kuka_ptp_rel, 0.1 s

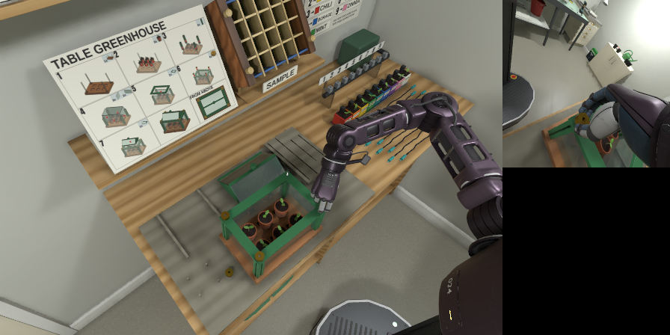R joints 102 66 -107 110 123 -60 -57, 417 -187 177, 0 0 -100, 0 100 0, 17, tips 13 23 104, 20 52 105, 6 53 105, -9 36 47, -18 35 43. Torso joints 700. Base. Camera 470 301 926, 20 -57 -80, -94 -35 2

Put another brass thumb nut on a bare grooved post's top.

GRIP(1.6)
